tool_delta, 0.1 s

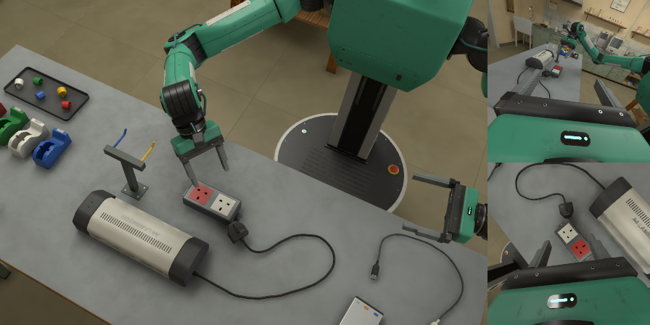R -47 983 595, 30 87 -40, -85 6 -52, 74. L 395 880 473, -94 7 33, 32 -13 94, 110. Camera 1141, 3 84 54, 100 -4 0

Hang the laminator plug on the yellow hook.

R534506539504485498500 L500500500500500500500
